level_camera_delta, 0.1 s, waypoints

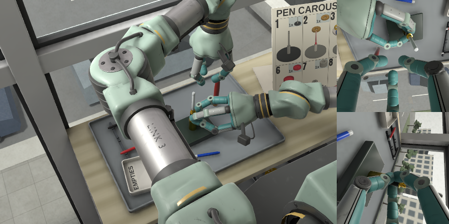R 53 758 595, -94 34 5, -26 -81 52, 5, tips 0 -4 144, 5 4 146, -18 9 146. L 78 661 647, -3 100 0, -67 -2 -74, 22, tips 0 19 147, 16 -9 147, -16 -9 147. Base. Camera 832, -2 78 63, 100 2 0

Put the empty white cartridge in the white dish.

R497502507501501499532t500527478i464479462m536480470 L477496469498500502499t500500500i500500501m501501500 B500500500
